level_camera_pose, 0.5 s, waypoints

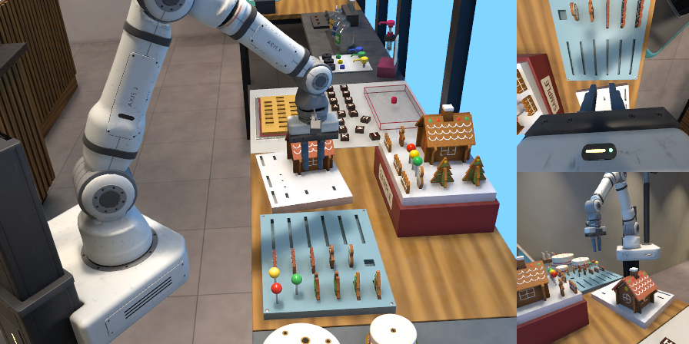R 89 688 1105, 0 100 0, -100 0 -8, 23. Base. Camera 874, -3 54 84, 100 6 0
R522672526500600500400500492023 B500500500

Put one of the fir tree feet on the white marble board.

R520685479500600500400500496023
